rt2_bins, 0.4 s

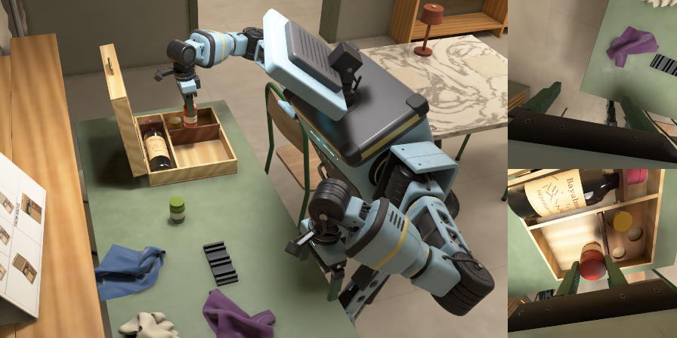R 369 -499 176, -8 3 -100, -14 -99 -2, 44. L 400 381 284, 0 0 -100, 0 -100 0, 110. Base. Camera 888 1020 1192, -35 -70 -62, -90 43 3

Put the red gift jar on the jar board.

0 110 64 127 127 127 128 176 128 128 128 128 128 128 0 128 128 128
